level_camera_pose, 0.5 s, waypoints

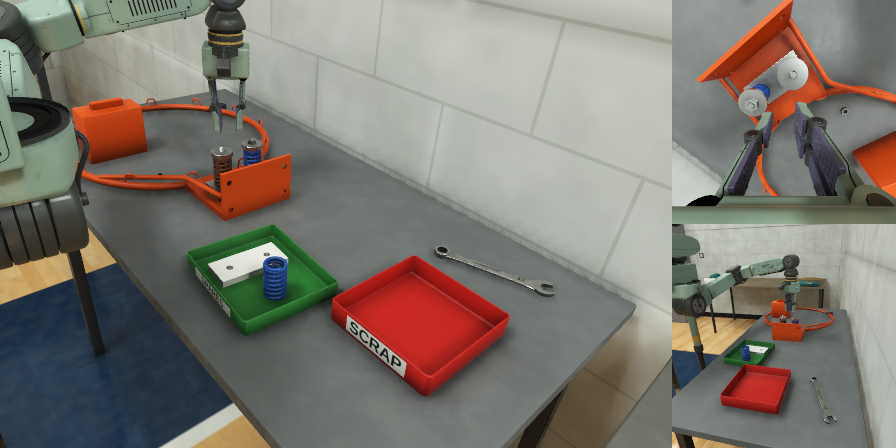R -187 385 962, -1 100 0, -99 -1 -12, 27. Base. Camera 536, 4 54 84, 100 -7 0
R453596490499600500401499488027 B500500500

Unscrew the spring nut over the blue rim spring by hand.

R464596489500600500430500571027 B499500500
